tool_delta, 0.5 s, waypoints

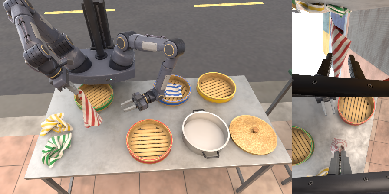R -336 648 601, 36 93 4, 32 -8 -95, 2. L -147 895 694, -89 0 -46, 46 0 -89, 34. Base. Camera 1796, -2 76 65, 100 2 0

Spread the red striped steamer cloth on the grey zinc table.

R507501501508481468499 L500500500 B500500500
